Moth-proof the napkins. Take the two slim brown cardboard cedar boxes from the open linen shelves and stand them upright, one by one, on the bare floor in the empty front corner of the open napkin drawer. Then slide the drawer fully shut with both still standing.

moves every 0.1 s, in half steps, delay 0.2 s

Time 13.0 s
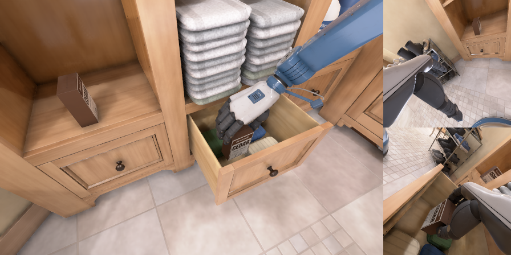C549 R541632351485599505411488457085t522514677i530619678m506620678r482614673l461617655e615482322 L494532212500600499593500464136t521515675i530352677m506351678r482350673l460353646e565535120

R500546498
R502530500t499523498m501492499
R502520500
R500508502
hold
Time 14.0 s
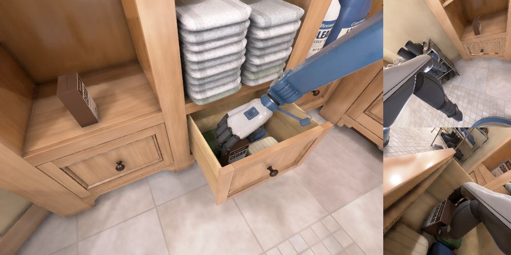C549 R541645351486599506410489457085t521514677i530619678m506620678r482614673l461617655e605496313 L494532212500600499593500464136t521515675i530352677m506351678r482350673l460353646e565535120

R500504498
R502504500
R500504500
R498506498
R502494498t503522498
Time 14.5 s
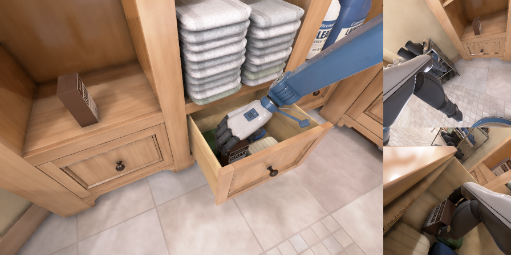C549 R541647351485599506410489457085t520514677i530619678m506621678r482614673l461617655e603498311 L494532212500600499593500464136t521515675i530352677m506351678r482350673l460353646e565534120

hold
hold
hold
hold
hold
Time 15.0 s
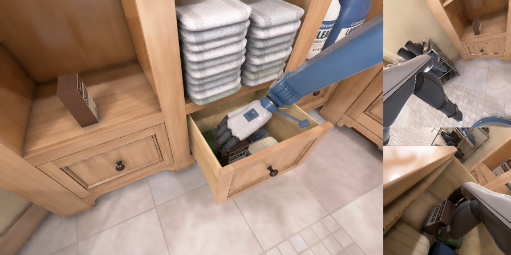C549 R541647351486599506410490457085t522513677i530619678m506620678r482614673l461617655e603498312 L494532212500600499593500464136t521515675i530352677m506351678r482350673l460353646e565535120

R500496498t501514499i500492500m500495499
Rt500502500i500499500m500499500
Rt500499500i500501500m500501500r500501500
Rl500501500
Ri500501500m500501500r500502500l500502500
Rt500499500i500501500m500501500r500502500l500502500
Rt500496500i500504500m500504500r500505500l500504500
Rt500492500i500507500m500507500r500510500l500510499
Ri500507500m500507500r500513500l500512498
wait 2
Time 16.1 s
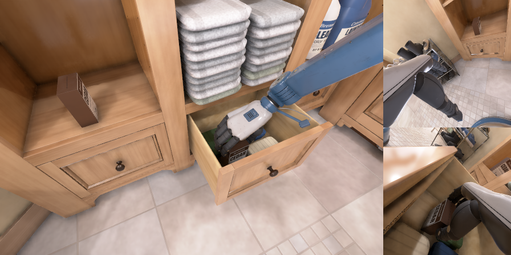C549 R541647351486599506410489457101t521505677i530627678m506627678r482624673l461627654e603498312 L494532212500600499593500464136t521515675i530352677m506351678r482350673l460353646e565535120

hold
R500492500t500498500i500503500m500502500r500503500l500502499
R500482500t500498500
R500466498
R502448498
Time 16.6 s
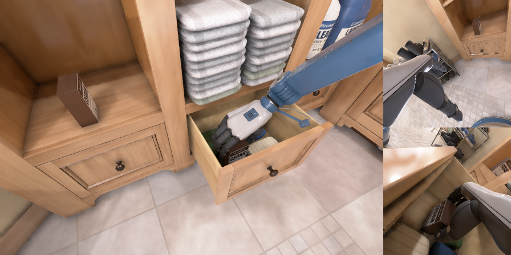C549 R541646351486599506410490457109t521501677i530632678m506631678r482633673l461631653e605496313 L494532212500600499593500464136t521515675i530352677m506351678r482350673l460353646e565535120

R502430498500498502500
R500416498
R500404498
R500394498
R500386498
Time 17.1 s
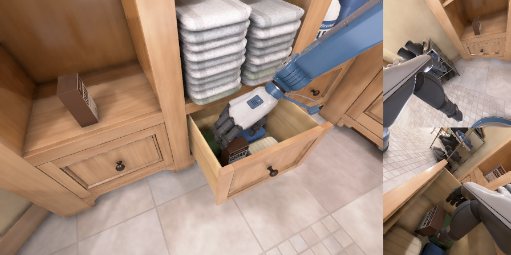C549 R541627351486599507411490456110t521501677i530632678m506632678r482633673l461631653e618477324 L494532212500600499593500464136t521515675i530352677m506351678r482350673l460353646e565535120

R500384498
R493388491498502502500t500497500i500503500m500503500r500503500l499506498
R475396478496510502500t500494500i500506500m500507500r500506500l499509496
R457412461494516502500t500493500i500507500m500508500r500507500l499508496
R436434445494524504500
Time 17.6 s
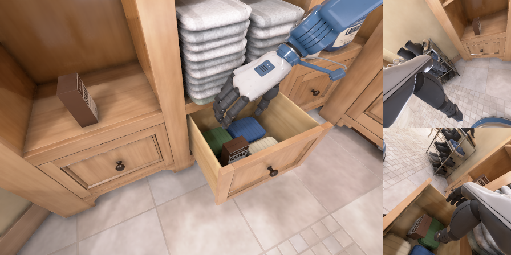C549 R539598349486599507409490460117t521497677i530636678m506635678r482636673l460636651e627449333 L494532212500600499593500464136t521515675i530352677m506351678r482350673l460353646e565535120

R424454437496530506500
R414464438496532506500l501498501
R410464446494532506500
R405462453496532506500l501499501
R402462461496534506500l500501500
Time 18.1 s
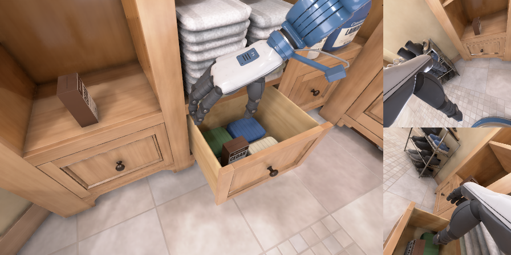C549 R518585334485599506402486487126t521493677i530640678m506640678r482641673l461639650e630448332 L494532212500600499593500464136t521515675i530352677m506351678r482350673l460353646e565535120

R400462469496536506500l500502499
R397460477497536508500
R399460485497538508500
R400460491497538508500
R400460497498536506500l499503499
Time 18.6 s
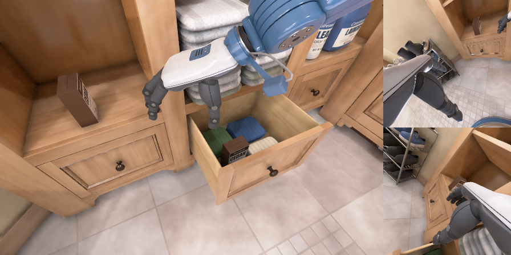C549 R491576326484599506404483522126t521493677i530640678m506640678r482641673l461638650e629473323 L494532212500600499593500464136t521515675i530352677m506351678r482350673l460353646e565534120

R402462501498536506500e433600453
R403462505498538506500e421594450
R405462509498538506500e411588448
R405464513500538506500e401580447
R405468513500538506500e391570448
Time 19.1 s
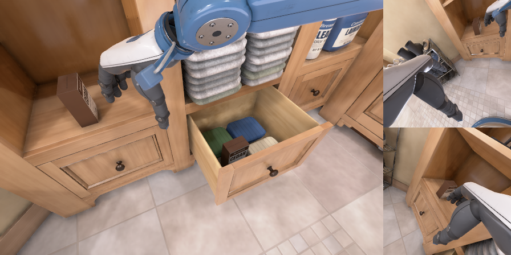C549 R465566327483598507418482554126t521493677i530640678m506640678r482641673l460641649e611498310 L494532212500600499593500464136t521515675i530352677m506351678r482350673l460353646e565534120

R407470516498538506500
R407470517498538504500
R406474519500538504500
R411478516500536504500
R423486513500530504500
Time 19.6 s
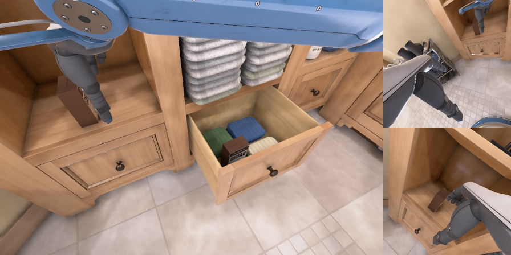C549 R440559332482598509443483580126t521493677i530640678m506640678r482641673l460641649e580512297 L494532212500600499593500464136t521515675i530352677m506351678r482350673l460353646e565534120

R439490510502524504500e414502470
R456492505502518502500
R472492504502512502500
R484496501
hold
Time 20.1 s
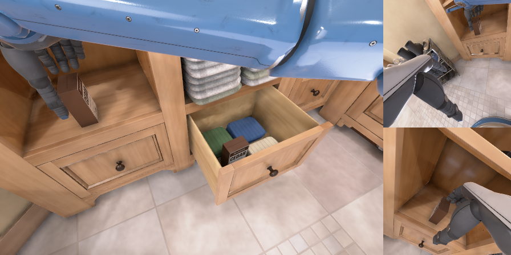C549 R425557334483598510461484591126t521493677i530640678m506640678r482641673l460641649e560513289 L494532212500600499593500464136t521515675i530352677m506351678r482350673l460353646e565535120

hold
R500496498
hold
hold
R497500508
R492502522
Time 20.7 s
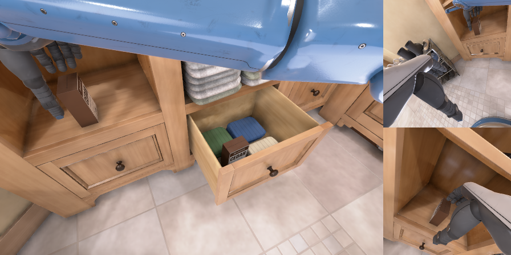C549 R424557334482598511462483591126t521493677i530640678m506640678r482641673l460641649e559513289 L494532212500600499593500464136t521515675i530352677m506351678r482350673l460353646e565535120

R483508541500502500500
R478512555t500502500i500498500m500499500r500499500l500501499
R476520558500502500500t500505500i500495500m500495500r500495500l500499501
R480530553498502500500l500496502
R488538535498500500500t500504500i500495500m500495500r500495500l500497502
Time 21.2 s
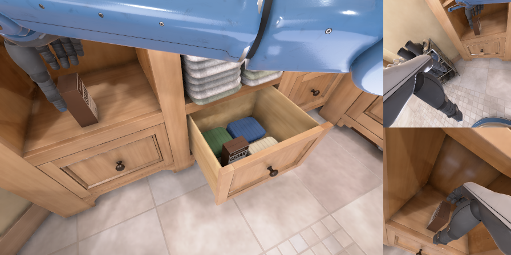C549 R420561346483598511462484591121t521496677i530637678m506639678r482639673l460641649e552509290 L494532212500600499593500464136t521515675i530352677m506351678r482350673l460353646e565535120

R493540518498500500500i500499500m499500500r500496500l500496502
R498534506498500500500t500509501i500496501m500498500l500496502
R500522502498500500500t500501500i500499500m500497500r500499500l500499500
R502510498t500506500i500496500m500498500l500499500
Rt500497499i500502499
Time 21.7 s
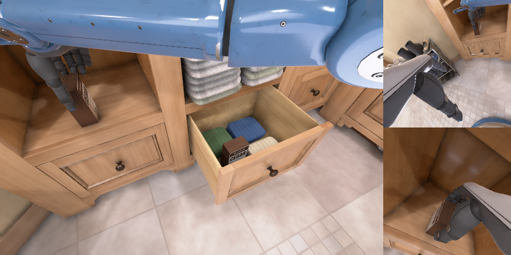C549 R417572351485599507462488592108t521504677i530632679m506633678r482633673l460635652e547507290 L494532212500600499593500464136t521515675i530352677m506351678r482350673l460353646e565535120

Ri500501500l501498501
Rt500499500i500499500m500498500r500498500l501489503
Rt500506500i500494500m500495500r500495500l500486503
Rt500509500i500491500m500492500r500492500
Rt500511500i500490500m500490500r500490500l500496500
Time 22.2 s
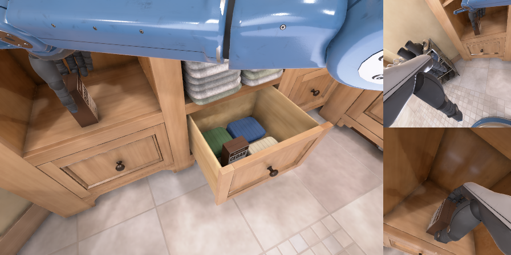C549 R418572351485599507462488592105t521504677i530629678m506630678r482631673l461624655e547507290 L494532212500600499593500464136t521515675i530352677m506351678r482350673l460353646e565535120

Rt500504500i500498500m500490500r500490500l500499500
Rt500504500i500503500m500495500r500495500
Ri500498500m500500499r500497500
Rt500513500i500492500m500498500
Rt501521499i500487500m500495500
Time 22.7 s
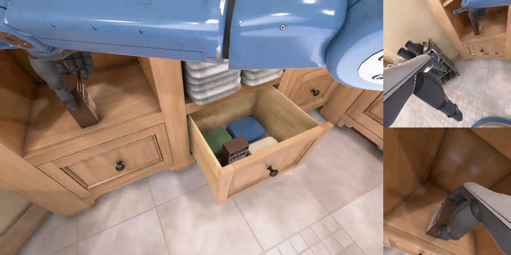C549 R418572351485599507462488592090t522512677i530624678m506622678r483619673l461620655e547507290 L494532212500600499593500464136t521515675i530352677m506351678r482350673l460353646e565535120

R500496500t501522498i500488499m500493499
Rt501522498i499487500m500491499r500499500
Rt501522498i499486500r500497500l500498500
hold
Ri500486499
hold
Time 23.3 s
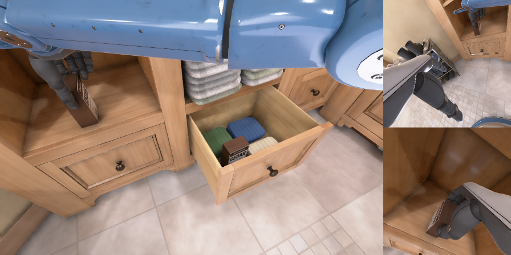C549 R417572351485599507462488592085t522515677i530621678m505622678r483615673l461618655e547507290 L494532212500600499593500464136t521515675i530352677m506351678r482350673l460353646e565535120

R502494498
R502486496e500494506
R507476490e507496511
R525468480500492500500e535506514
R548468467500482498500
R571476457500474500500
R586484448500470500500
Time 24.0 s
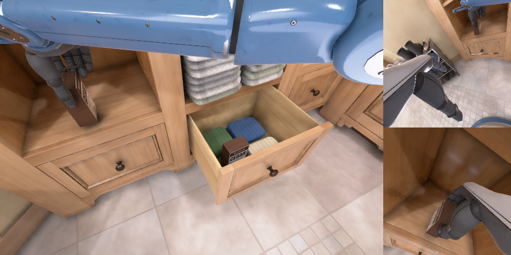C549 R421568348485599507458487590085t522515677i530621678m506621678r483615673l461618655e556509293 L494532212500600499593500464136t521515675i530352677m506351678r482350673l460353646e565534120

R594492444498466498500e626500537
R594496444496464498500e623486541
R596500449496464500500e623474543
R598502453496464500500e621462543
R601504459498464498500e617448546
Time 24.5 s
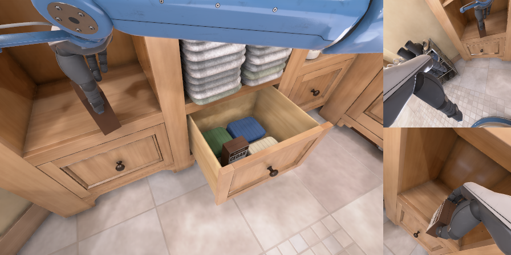C549 R445565335483599503434486574085t522515677i530621678m506621678r483615673l461618655e590508302 L494532212500600499593500464136t521515675i530352677m506351678r482350673l460353646e565534120

R603504463498464498500e613432552
R604508471496462498500
R604508479496462498500
R605508487496462500500
R605510493496462500500
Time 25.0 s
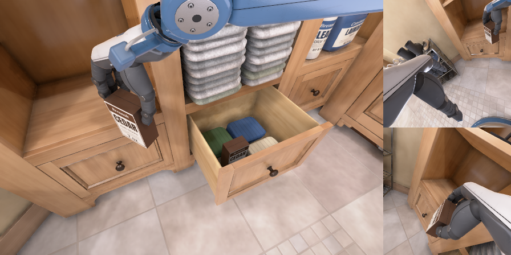C549 R472567325484599499413487548085t522515677i530621678m506621678r483615673l461618655e620490315 L494532212500600499593500464136t521515675i530352677m506351678r482350673l460353646e565535120

R602512501496464498500e546366559
R598512507496466498500e529376550
R572506509498474498500e511408537
R542502507498484498500e498440526
R526500504498490498500e488452523
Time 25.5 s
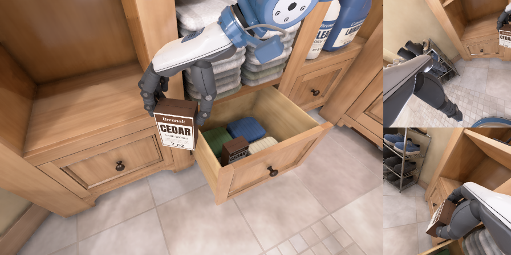C549 R498571324486599493402487516085t522514677i530621678m506621678r483615673l461618655e633461327 L494532212500600499593500464136t521515675i530352677m506351678r482350673l460353646e565534120

R526498506498492500500
R526498504498492500500
R526498502500492498500
R524498500500492498500
R524498500500492500500
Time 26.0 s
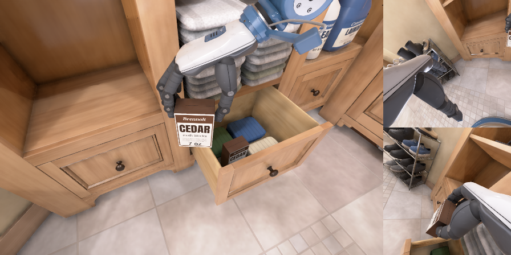C549 R505572326486599490401487507085t522515677i530621678m506621678r483615673l461618655e630448332 L494532212500600499593500464136t521515675i530352677m506351678r482350673l460353646e565535120

R526498504500492500500
R524500504500494498500e500484502
R518498501500494498500e513508493
R516500495498492500500e519518489
R514498499500494500500e517514491
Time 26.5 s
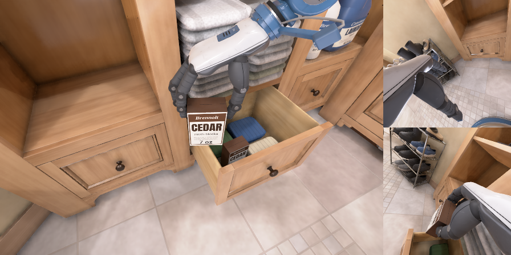C549 R512573327488599490401488500085t522515677i530621678m506621678r483615673l461618655e629441334 L494532212500600499593500464136t521515675i530352677m506351678r482350673l460353646e565534120

R516498501500494500500e519516489
R518498503500494500500e519516489
R518498501500494500500
R518500501500494500500
R516498503500494500500
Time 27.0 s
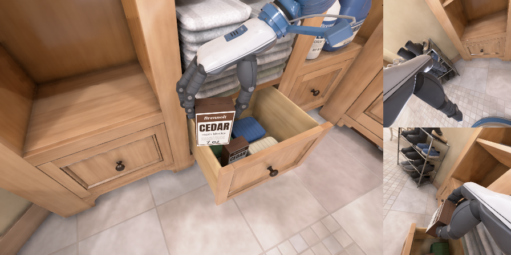C549 R516573328488599489401488494085t522515677i530621678m506621678r483615673l461618655e634444332 L494532212500600499593500464136t521515675i530352677m506351678r482350673l460353646e565535120

R518500503500494500500
R516498501500494500500
R524500502500492500500
R543502509500484500500
R563506512500478498500e536526474
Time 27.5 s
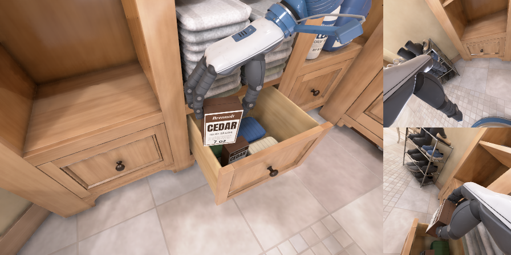C549 R521574329489599488402487488085t522515677i530621678m506621678r483615673l461618655e639447329 L494532212500600499593500464136t521515675i530352677m506351678r482350673l460353646e565535120

R569508513500476498500e536520474
R567506511500476500500e528520478
R560506506500478498500
R544504505500484498500
R528502502498490498500
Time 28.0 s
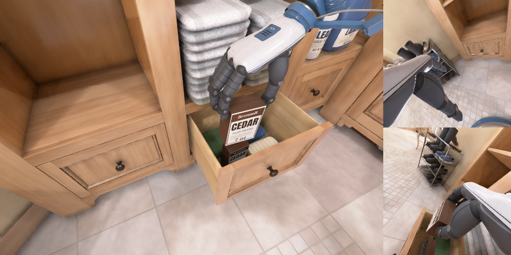C549 R537576332490599487406487468085t522514677i530621678m506621678r483615673l461618655e649452322 L494532212500600499593500464136t521515675i530352677m506351678r482350673l460353646e565534119

R514498501498494498500
hold
hold
R502508498
R502522498
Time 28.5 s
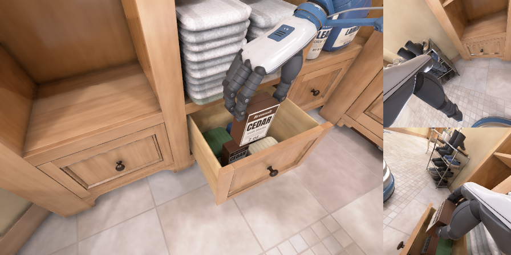C549 R543577333492599486409487462085t522515677i530621678m506621678r483615673l461618655e650453321 L494532212500600499593500464136t521515675i530352677m506351678r482350673l460353646e565534119

R502546498
R500566500e483566483
R500588498e476586474
R500598498t500523498m501492499e470598466
R500600496e467598462
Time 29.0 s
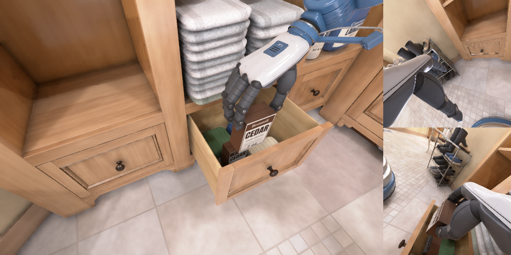C549 R543590333493599485409488461085t522515677i530621678m506621678r483615673l461618655e646467317 L494532212500600499593500464136t521515675i530352677m506351678r482350673l460353646e565534120

R500596498502500502500e463590461
R500592498e456582465
R500588500
R500584500
R500584500
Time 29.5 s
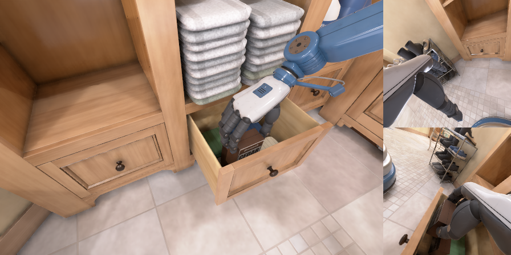C549 R543618332492598484409486461085t521515677i530620678m506621678r483615673l461618655e635492307 L494532212500600499593500464136t521515675i530352677m506351678r482350673l460353646e565534120

R500578502504500498500
R500568500
R500550500
R502536500
R502526502
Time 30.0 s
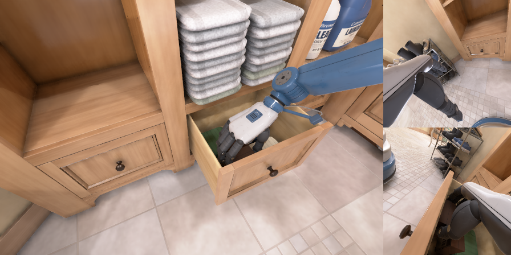C549 R542640332492598484409486461085t521515677i530620678m506621678r483615673l461618655e619507299 L494532212500600499593500464136t521515675i530352677m506351678r482350673l460353646e565534120

R500524500
R500514500t502523498i499487500
hold
R504500498
hold
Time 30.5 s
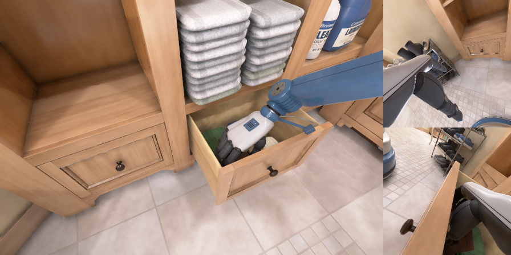C549 R542646333493599485409487461085t521515677i530621678m506622678r483615673l461618655e612510297 L494532212500600499593500464136t521515675i530352677m506351678r482350673l460353646e565534120

hold
R500496498
hold
hold
hold
R500496498500500500500
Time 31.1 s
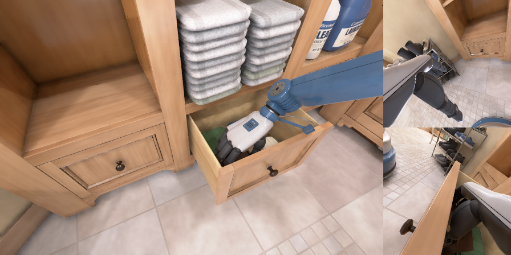C549 R542646332493599485409488461085t521515677i530621678m506622678r483615673l461618655e613510297 L494532212500600499593500464136t521515675i530352677m506351678r482350673l460353646e565534120

hold
R500496500
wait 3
Rt501512499i499492499m500495499
Rt500501500i500499500m500499500
Rt500499500i500501500m500501500r500501500l500501500
hold
Ri500501500m500501500r500502500l500502500
Rt500499500i500501500m500501500r500502500l500502500
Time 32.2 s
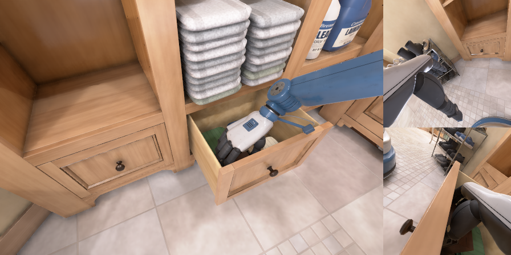C549 R542646332493599485409488461089t521513677i530623678m506623678r483616673l461619655e613510297 L494532212500600499593500464136t521515675i530352677m506351678r482350673l460353646e565534120

Rt500496500i500505500m500505500r500505500l500504500
Rt500489500i500509500m500508500r500511500l501507500
Rt500491500i500507500m500506500r500512500l501508499
Rt500495500i500502500m500502500
R502494498t500497500i500501500m500502500r500505500l500506498
R502488498r500503500
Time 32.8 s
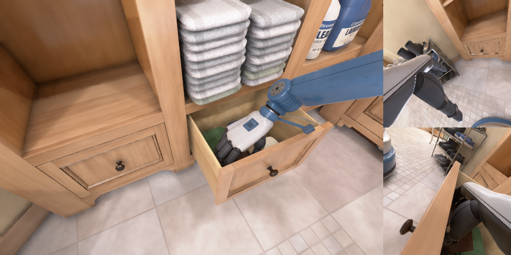C549 R542646332493599485409488461107t521503677i530631678m506631678r482630673l462627655e613510297 L494532212500600499593500464136t521515675i530352677m506351678r482350673l460353646e565534120

R504474500500500502500l499506498
R502454500r500501500
R502438498
R502428500
R502418498e560448528
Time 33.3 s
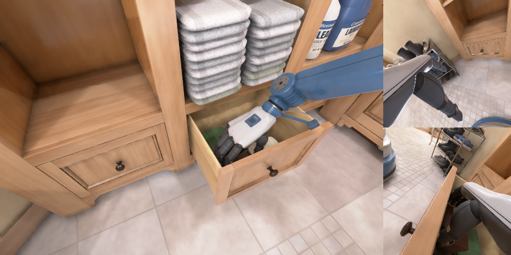C549 R543638333493599486409488461111t521500677i530632678m506632678r482632673l461634652e623505299 L494532212500600499593500464136t521515675i530352677m506351678r482350673l460353646e565534120

R502406498e560436534
R502398498e556430536
R502396498e550428534
R500402498e540432531
R502416498e530440526
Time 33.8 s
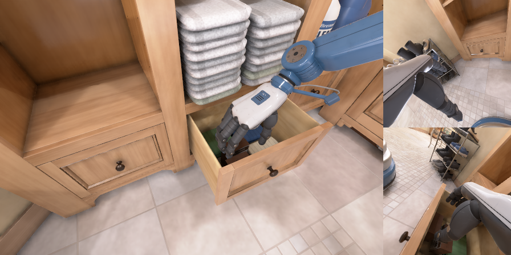C549 R543613333493599486409488461111t521500677i530632678m506632678r482633673l461634652e640486309 L494532212500600499593500464136t521515675i530352677m506351678r482350673l460353646e565534120

R500436500
R500458500
R502476500
hold
R500496498
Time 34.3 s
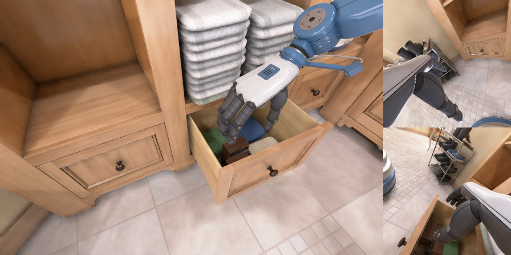C549 R543598332492599486409487461111t521500677i530632678m506632678r482633673l461634652e646474314 L494532212500600499593500464136t521515675i530352677m506351678r482350673l460353646e565534120

hold
hold
R502498496500502500500
R507498492502506500500
R509500483502512502500
R514502475502518504500
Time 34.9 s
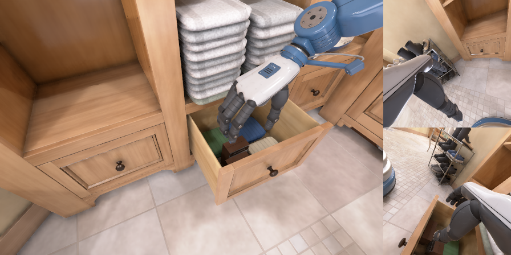C549 R543598332492599485408487462111t521500677i530632678m506632678r482633673l461634652e647473313 L494532212500600499593500464136t521515675i530352677m506351678r482350673l460353646e565534120

R519506463504526504500
R521506457506530506500
R523508452506534506500e557498454
R526508448506536506500e558502448
R526510448506536506500e556508440
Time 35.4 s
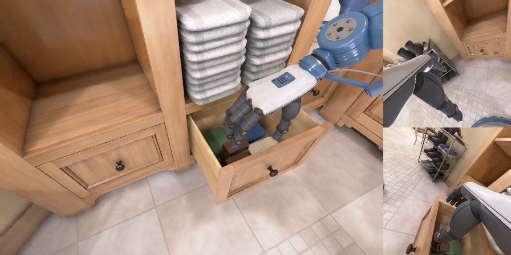C549 R547599324486599491403484483111t521500677i530632678m506633678r482633673l461634652e660472305 L494532212500600499593500464136t521515675i530352677m506351678r482350673l460353646e565534120

R526512446505536508500e553516434
R526510448505536508500e547522429
R526512448506536506500e546528421
R524516450506536506500e541538409
R521518451506536506500e535546396
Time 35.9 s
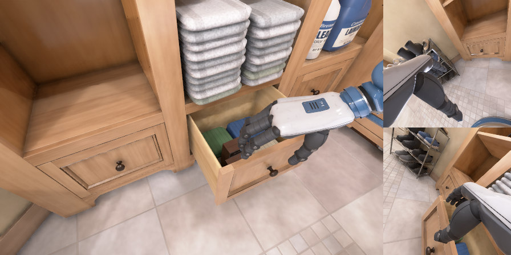C549 R553602311478598502404478516111t521500677i530632678m506633678r482633673l461634652e674475288 L494532212500600499593500464136t521515675i530352677m506351678r482350673l460353646e565535120

R519520453506536506500
R517522455506536506500
R515526461506536506500
R514530467506536506500e498562361
R512534473506536506500e484564363
